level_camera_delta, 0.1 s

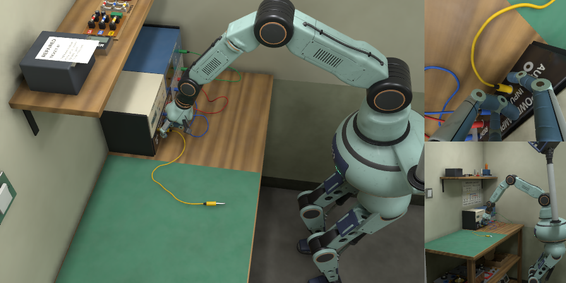R -172 1177 1083, -34 94 6, -92 -35 17, 46, tips 0 28 102, 28 16 146, -28 16 147. Base. Camera 1211, -2 75 66, 100 2 0

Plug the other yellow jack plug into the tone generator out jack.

R504491499500499500499t500500500i500500500m500500500
